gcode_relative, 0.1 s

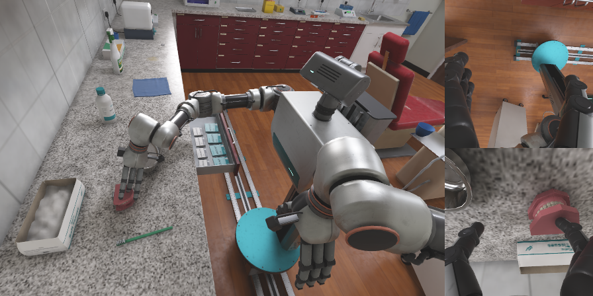R 735 -10 307, 34 1 -94, -3 100 0, 100, tips 0 -60 145, 23 102 129, 0 59 146, -23 102 129. L 333 399 529, 0 0 -100, 0 -100 0, 126, tips 0 76 145, 23 -74 147, 0 -74 147, -23 -74 147. Base. Camera 568 558 979, -21 -70 -69, -97 20 10

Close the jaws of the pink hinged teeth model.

T1 G91 G1 X0.6 Y2.6 Z3.4 A0.0 B-0.3 C0.0 S100.6
T1 M100 (middle) 0.0 -1.2 0.5
